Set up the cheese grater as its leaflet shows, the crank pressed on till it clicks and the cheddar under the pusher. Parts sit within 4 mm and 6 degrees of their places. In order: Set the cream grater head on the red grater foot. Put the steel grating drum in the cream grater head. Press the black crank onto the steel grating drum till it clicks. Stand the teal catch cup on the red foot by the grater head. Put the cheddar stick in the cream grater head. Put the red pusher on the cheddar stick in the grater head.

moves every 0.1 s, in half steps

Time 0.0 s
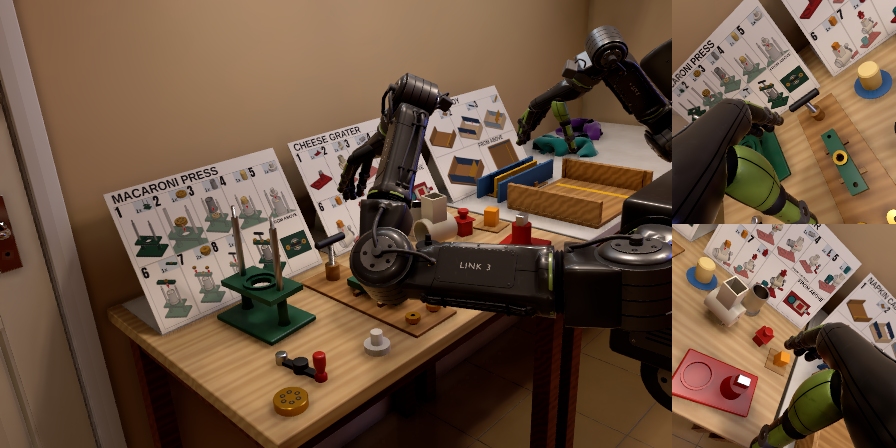C523 R604593561500600499432500573096t515488623i521606624m504606625r487607622l472604602e673596564 L510600515500600499568499427096t515512623i521394624m504394625r487393622l472396602e508601442

R500498498 L500498498
hold
Ri501500500r500489501l500498501
Ri502500500m501500500r500458494l502476507
Ri502500500m502500500r502437467l506446496
Rm502500500r503451448l507440468
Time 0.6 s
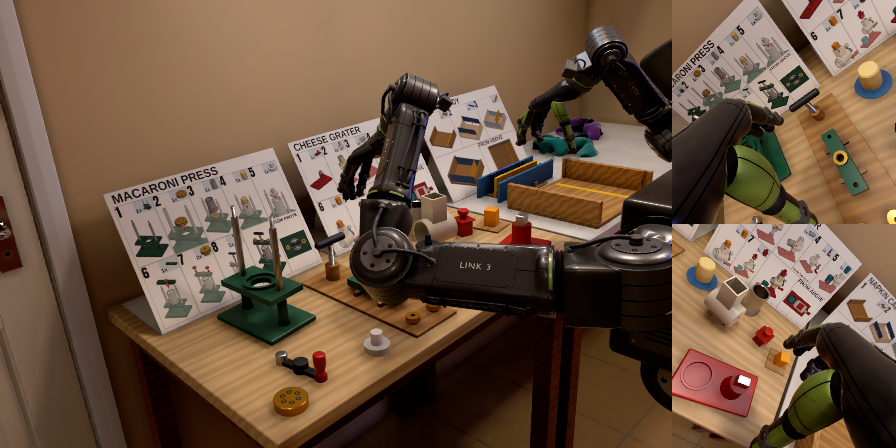C523 R604593561500600499432500573096t515488623i523605624m505606625r488561612l474575609e673596564 L510600515500600499568499427096t515512623i521394624m504394625r487393622l472396602e508601442

Rl505463455
Rl501490466
Rl500500486
Rr500500498l500502495
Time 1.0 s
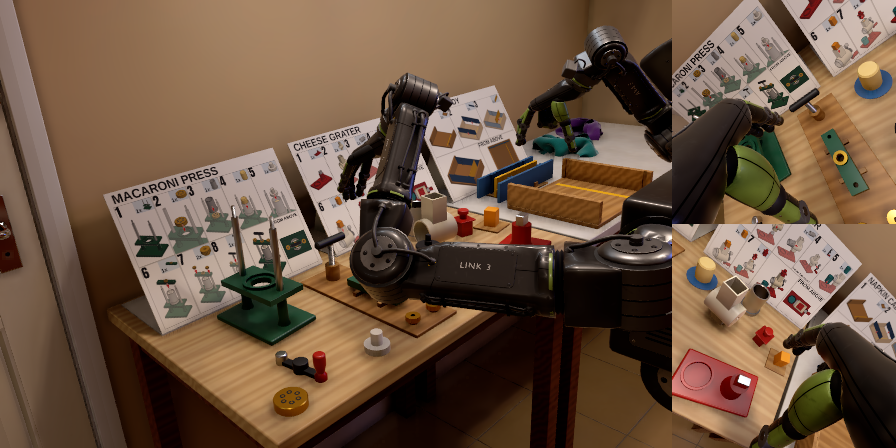C523 R604593561500600499432500573096t515488623i523606624m506606625r490540571l478538564e673596564 L510600515500600499568499427096t515512623i521394624m504394625r487393622l472396602e508601442

Rr500501496l500501497
Li501500500r500511501l500502501
Rr500500498 Li502500500m501500500r500542494l502524507
Rr500500499 Li502500500m502500500r502563467l506554496
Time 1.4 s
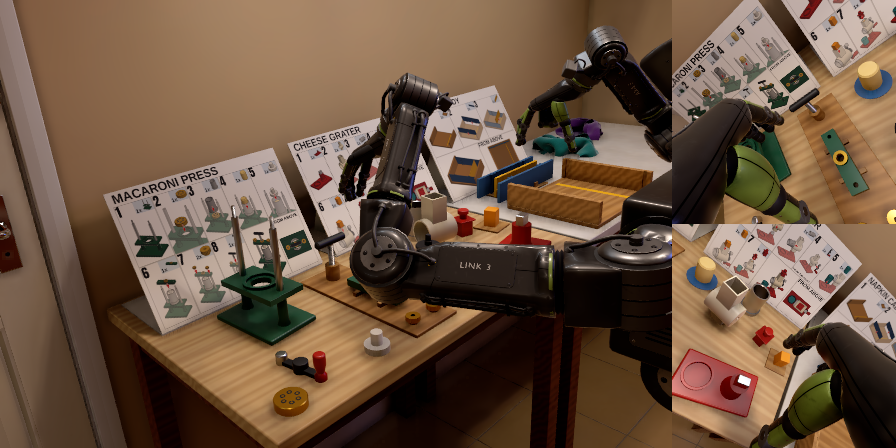C523 R604593561500600499432500573096t515488623i523606624m506606625r490540567l478539560e673596564 L510600515500600499568499427096t515512623i522395624m504394625r487411622l472403606e508601442

Lr503549448l507560468
Ll505537455
Lr501503481l501510466
Ll500500486
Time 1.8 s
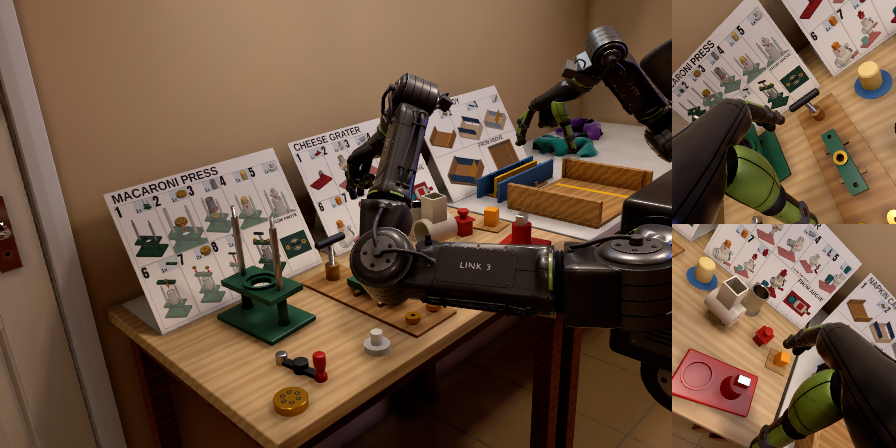C523 R604593561500600499432500573096t515488623i523606624m506606625r490540566l478539560e673596564 L510600515500600499568499427096t515512623i523394624m506394625r490460571l479462566e508601442

Lr500500498l500498495
R501492496 L502494498r500499496l500499497
R501480496e500484500 L502480498e500482498
R500464498e500466500 L501464496r500500498e500466500
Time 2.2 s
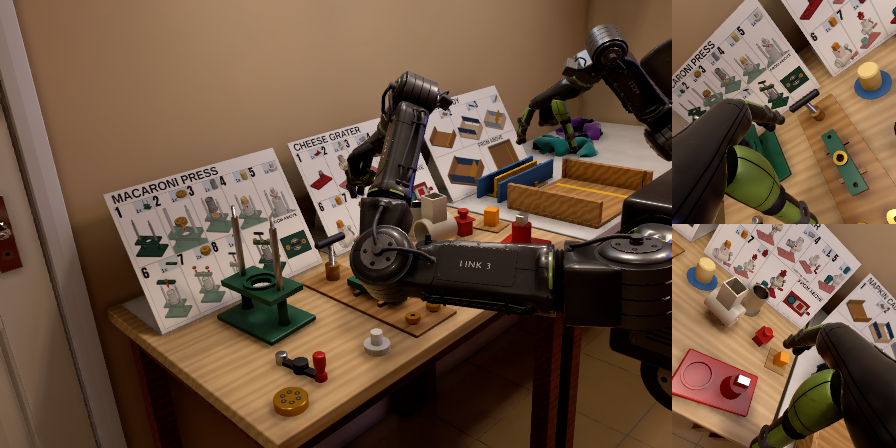C523 R604591561500600499432501573096t515488623i523606624m506606625r490540566l478539560e672595564 L510599515500600499568499427096t515512623i523394624m506394625r490460567l478461560e508600442

R500452498e498456500 L499450496r500500499e500456500
R502444498e496452501 L500446498e501452504
R500452498e498458500 L500454498e503456504
R500460498e500462500 L502460498e500462500
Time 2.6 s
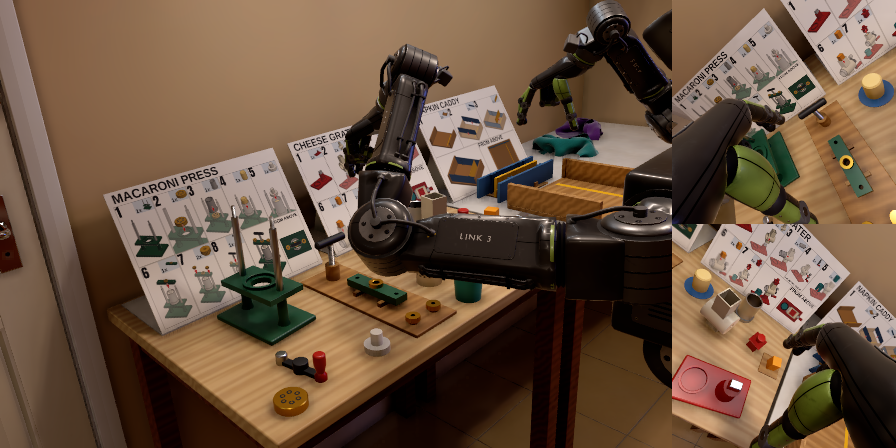C523 R604581561500600499432500573096t515488623i523606624m506606625r490540566l478539560e672585564 L510588515500600499568499427096t515512623i523394624m506394625r490460566l478461560e508590443

R499464496e500464500 L500462498e500464500
R501460496e498464500 L499460496e500464498
R502458498e500462500 L501460496e500462500
R500466498e504464499 L501466496e500466498
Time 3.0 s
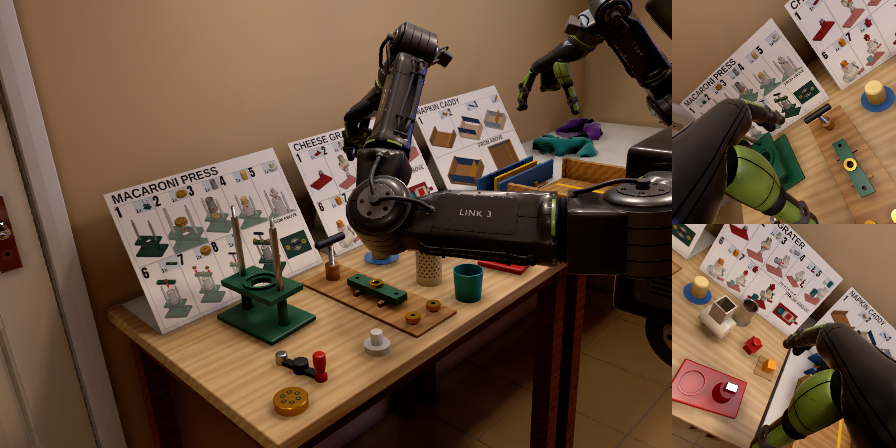C523 R604573561500600499432500573096t515488623i523606624m506606625r490540566l478539560e672577564 L510580515500600499568499427096t515512623i523394624m506394625r490460566l478461560e508581442

R500480498e506478499 L500482498e499480496
L500494498
hold
R501498496
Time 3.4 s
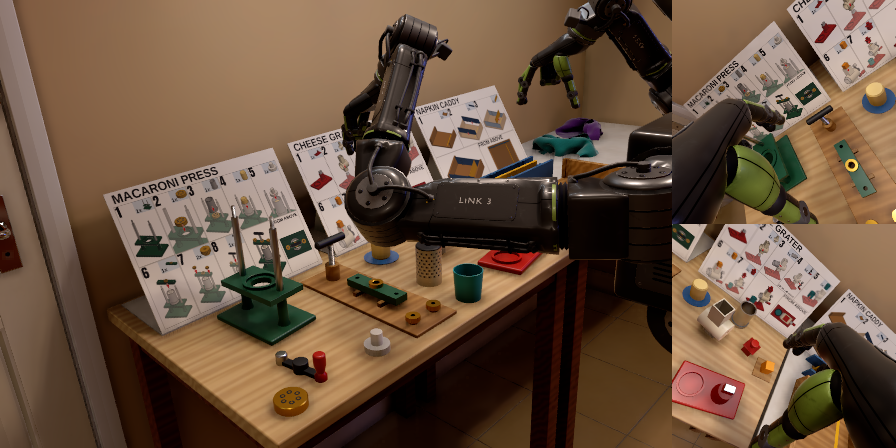C523 R603571561500600499432501573096t515488623i523606624m506606625r490540566l478539560e673574564 L510578515500600499568499427096t515512623i523394624m506394625r490460566l478461560e508579442

hold
hold
hold
R497500494498500500500
R495502491492502503500
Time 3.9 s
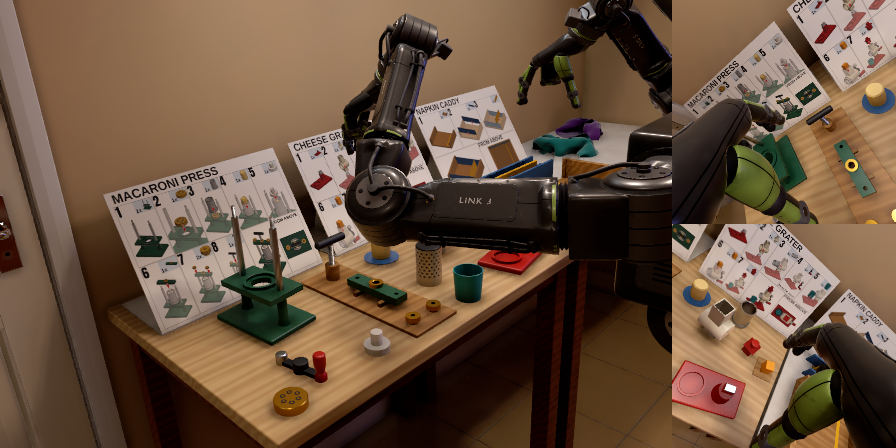C523 R603571560500600499432501573096t515488623i523606624m506606625r490540566l478539560e672574564 L510578515500600499568499427096t515512623i523394624m506394625r490460566l478461560e508579442

R490504485489502506500
R487508482485504506500e500504500
R482510476479504507500e502502500
R480510473473506510500e504504499
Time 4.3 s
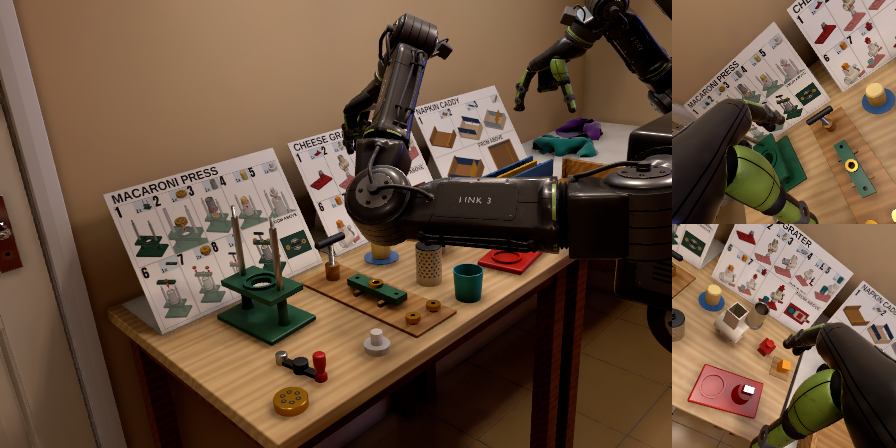C523 R600573557495599487433507574096t515488623i523606624m506606625r490540566l478539560e672575564 L510578515500600499568499427096t515512623i523394624m506394625r490460566l478461560e508579442

R479512467467508511500e502510500
R476512461461510510500e500512502
R473510458457512511500e498508500
R472508452451516510500e500508500
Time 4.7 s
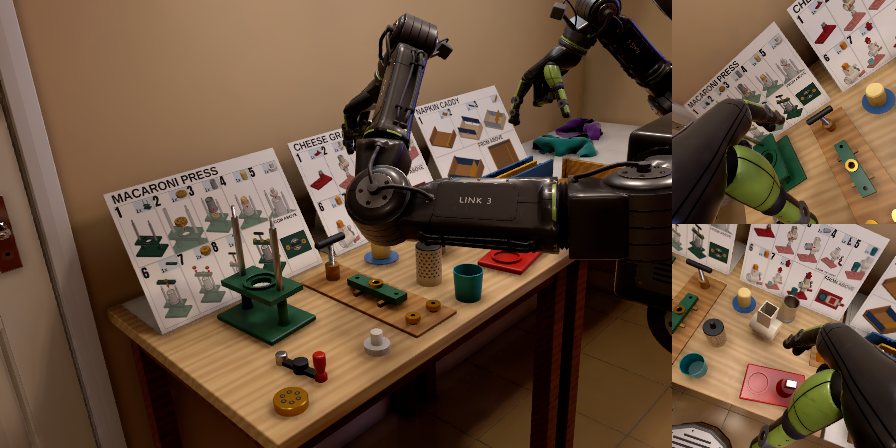C523 R595575548486591461438523575096t515488623i523606624m506606625r490540566l478539560e673577564 L510578515500600499568499427096t515512623i523394624m506394625r490460566l478461560e508579442

R474506449444518507500e500510500
R476502447438520505500e504516499
R475494445434524502500e502516500
R473488445427528497500e502516500
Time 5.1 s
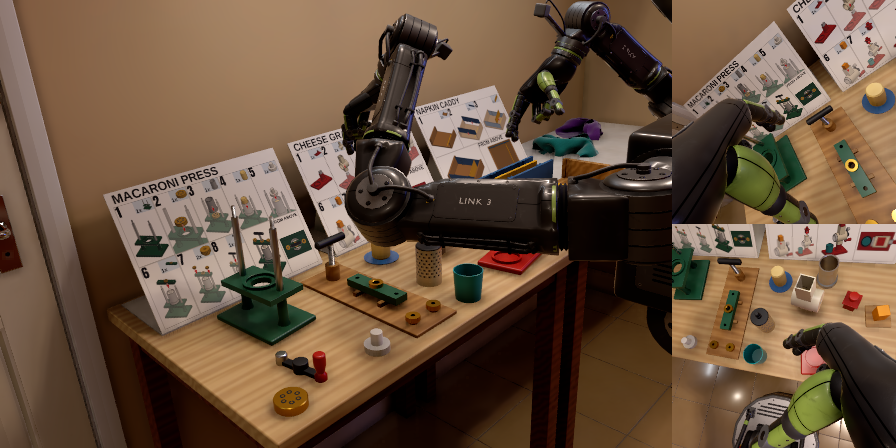C523 R589575535475564428448554566096t515488623i523606624m506606625r490540566l478539560e673579564 L510578515500600499568499427096t515512623i523394624m506394625r490460566l478461560e508579442

R474484449422530492500e504516499
R475476455417532486500e506518499
R476470459412532481500e500518498
R475464467407532474500e500518498
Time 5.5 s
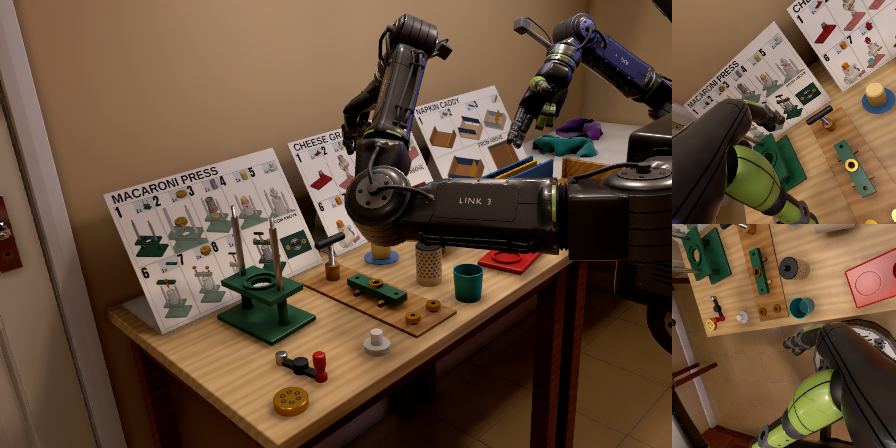C523 R583568525460516410469590530096t515488623i523606624m506606625r490540566l478539560e673583564 L510578515500600499568499427096t515512623i523394624m506394625r490460566l478461560e508579442

R477462479402532469500e504518497
R476462491399532461500e504522497
R474458504396530453500e502518498
R470460517389526448500e504516497
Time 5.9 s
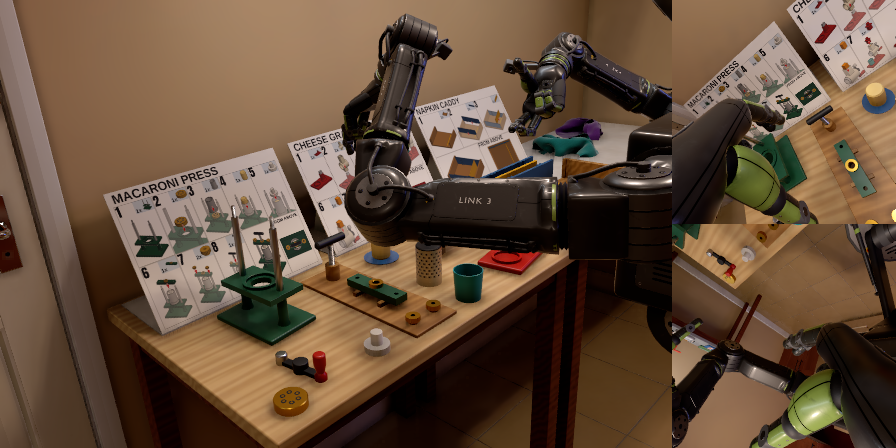C523 R577559523440473425494595471096t515488623i523606624m506606625r490540566l478539560e674586563 L510578515500600499568499427096t515512623i523394624m506394625r490460566l478461560e508579442

R465464534381524448500e510516497
R456472555382528454500e509522495
R449486575403534473500e513518494
R449504587434546492500e519506495
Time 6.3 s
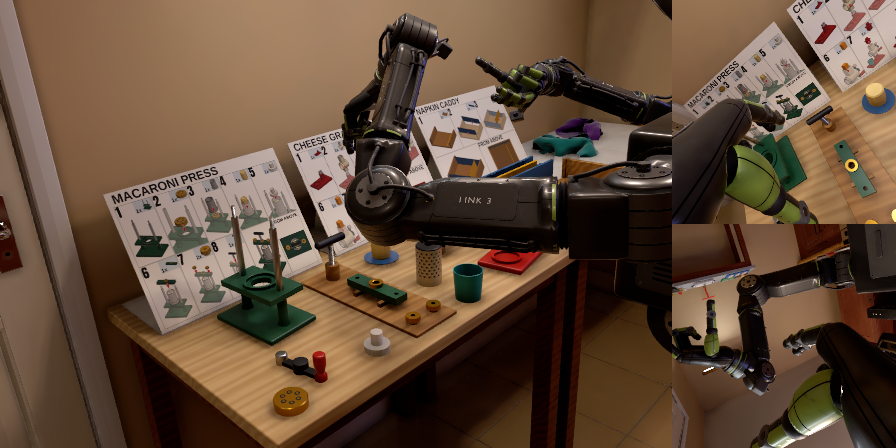C523 R565551537413455479506532405096t515488623i523606624m506606625r490540566l478539560e676590562 L510578515500600499568499427096t515512623i523394624m506394625r490460566l478461560e508579442

R454520596462556500500e519502495
R462528607471562496500e517502495
R470532622464562489500e512496498
R481536637447558484500e504498499
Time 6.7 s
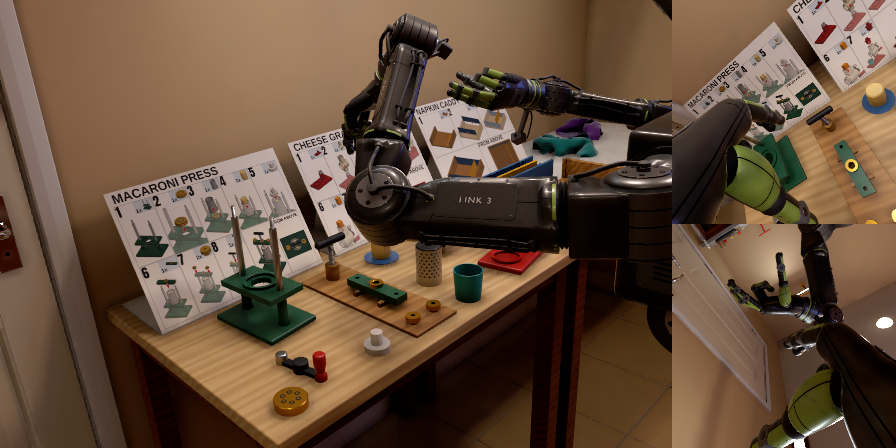C523 R556557563413461531465503406096t515488623i523606624m506606625r490540566l478539560e680589562 L510578515500600499568499427096t515512623i523394624m506394625r490460566l478461560e508579442

R492536645428554481500
R502542645412552483500
R515552635405550488500
R524560618404548493500
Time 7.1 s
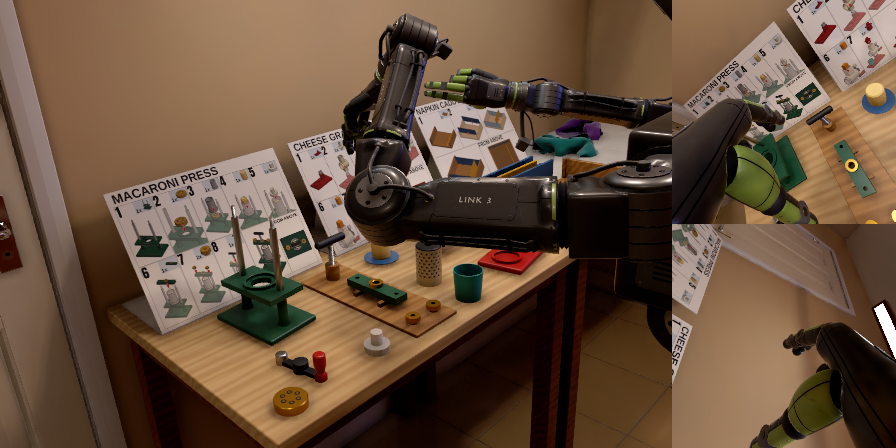C523 R555569596430507571433459438096t515488623i523606624m506606625r490540566l478539560e679588562 L510578515500600499568499427096t515512623i523394624m506394625r490460566l478461560e508579442

R532568600406546496500
R537572581413544497500
R540574565417544499500
R542570546421544498500e486496504
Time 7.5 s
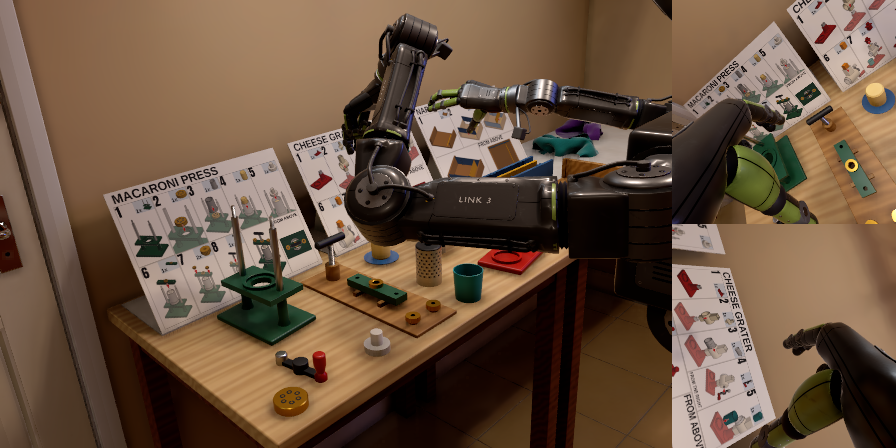C523 R563588615455559567420440499096t515488623i523606624m506606625r490540566l478539560e676589562 L510578515500600499568499427096t515512623i523394624m506394625r490460566l478461560e508579442

R541568530425542497500e488492504
R541562516431540498500e488492504
R537556504439536497500
R534552499445534496500
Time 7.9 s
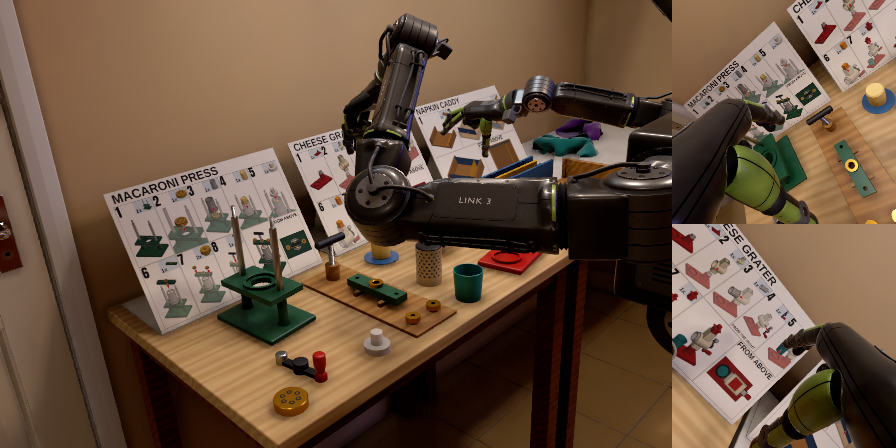C523 R572604619472589536427456551096t515488623i523606624m506606625r490540566l478539560e675588563 L510578515500600499568499427096t515512623i523394624m506394625r490460566l478461560e508579442

R531544491449532498500
R530538487455528497500
R526530484461524496500
R522524483465522495500
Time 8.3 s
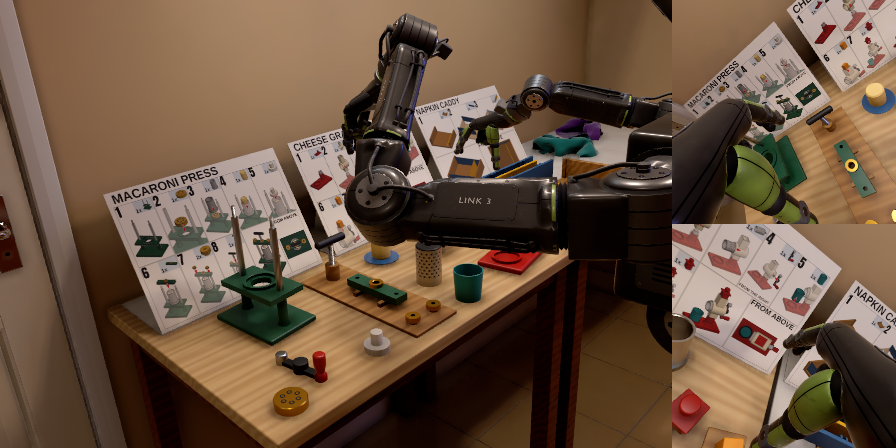C523 R578613617478597511438478575096t515488623i523606624m506606625r490540566l478539560e673588563 L510578515500600499568499427096t515512623i523394624m506394625r490460566l478461560e508579442

R518518483471518496500
R514512486477514497500e492490503
R512510488483512497500e492492503
R509504493490508498500
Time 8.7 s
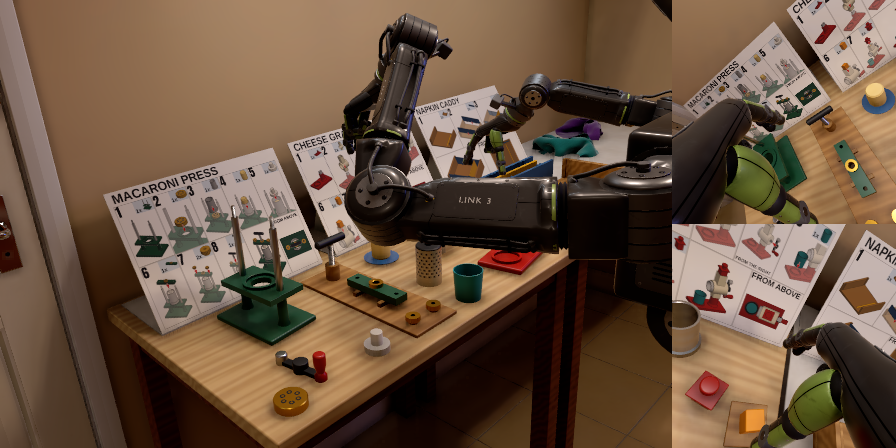C523 R582617613482598492449497586096t515488623i523606624m506606625r490540566l478539560e673587563 L510578515500600499568499427096t515512623i523394624m506394625r490460566l478461560e508579442

R503502493494504499500
hold
hold
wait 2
R501496496
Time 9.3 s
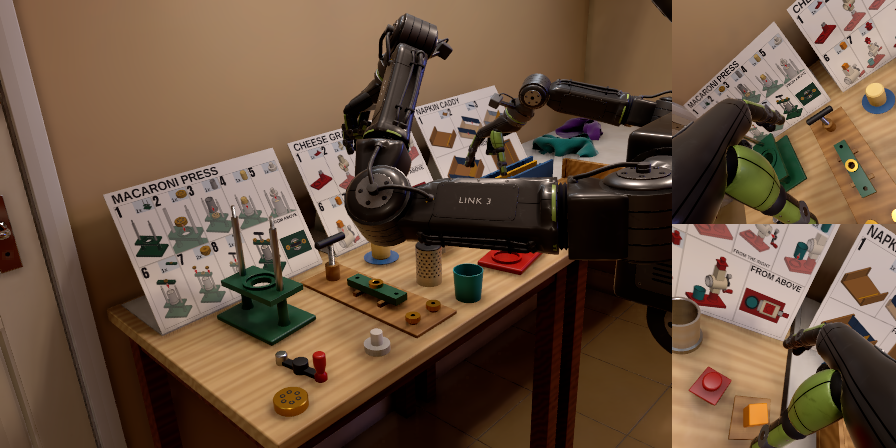C523 R582618612482598489450500587096t515488623i523606624m506606625r490540566l478539560e672587564 L510578515500600499568499427096t515512623i523394624m506394625r490460566l478461560e508579442

R501494496
R501494496
hold
hold
R497496496t500501500i500499500m500499500
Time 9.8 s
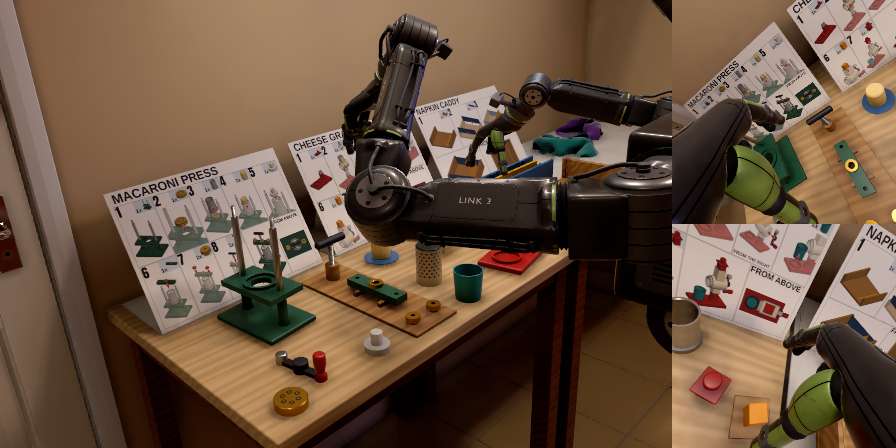C523 R583617612482598490450500587096t515488623i523605624m506606625r490540566l478539560e672587564 L510578515500600499568499427096t515512623i523394624m506394625r490460566l478461560e508579442

R486494486t500512501i500485501m500488500
R471492472
R450490451t500514501i501487500m500488500
R431488436t500504500i501495500m500495500
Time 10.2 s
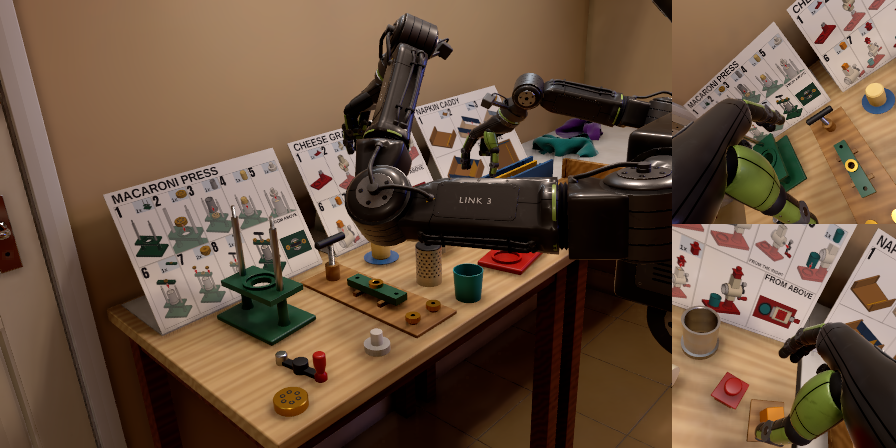C523 R575616605482598489450500587074t515502625i524589625m506593625r490540566l478539560e669587564 L510578515500600499568499427096t515512623i523394624m506394625r490460566l478461560e508579442

R420486427t500505500m500495500
R418484426t500504500i500498500m500499500e436494502
R417484424t500513500i499494500m500495500r500500498l501500498e429492499
R419486423t500504500i499498500m500497500r500500499l501500499e428494495
